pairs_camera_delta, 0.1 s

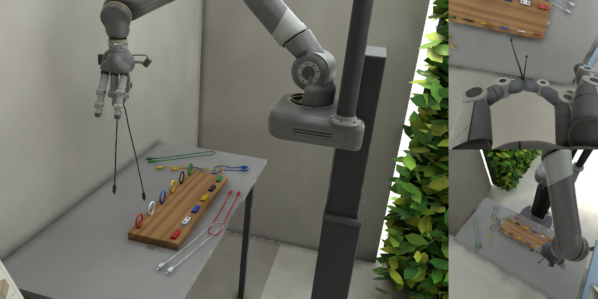R -330 -146 1483, -5 93 37, -17 35 -92, 0, tips 0 -10 159, 30 100 174, 0 7 161, -30 100 174. Base. Camera 851, 6 -93 -37

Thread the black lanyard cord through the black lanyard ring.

position x=-18 y=+31 z=+3 rotation rx=-0.4 ry=+2.0 rz=+1.8 grip=+1 thumb thumb_x=+0 thumb_y=+25 thumb_z=-21 index index_x=+0 index_y=+0 index_z=+0 middle middle_x=+0 middle_y=-38 middle_z=-36 ring ring_x=+0 ring_y=+0 ring_z=+0 | base forward=+0 left=+0 turn_left=+0.0
